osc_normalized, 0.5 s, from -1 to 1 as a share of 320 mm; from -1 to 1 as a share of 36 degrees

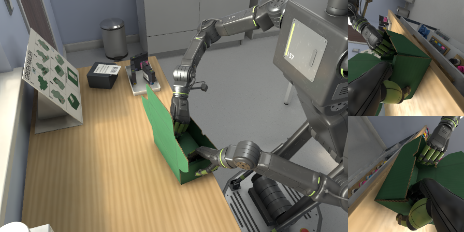R 491 -111 836, 42 -3 -91, 1 100 -3, 29, tips 15 20 125, 21 64 126, 4 62 126, -12 67 121, -28 67 109. L 479 110 843, 57 1 -82, -2 100 0, 3, tips 17 -49 121, 20 -68 125, 4 -66 124, -12 -65 121, -27 -66 109. Base. Camera 723 672 1641, -21 -72 -66, -96 29 -1

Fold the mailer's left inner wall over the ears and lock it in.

[-0.006, -0.019, -0.006, 0.067, -0.257, 0.026, 0.67, 0.000, 0.007, 0.001, 0.000, -0.031, -0.001, 0.000, -0.027, -0.003, 0.000, -0.021, 0.000, 0.000, -0.028, 0.000, -0.001, -0.001, 0.000, 0.000, 0.000, 0.000, 1.00, -0.002, 0.003, 0.002, 0.001, 0.003, 0.000, 0.000, 0.000, 0.000, 0.000, 0.000, 0.000, 0.000, 0.000, 0.000, 0.000, 0.000, 0.000]
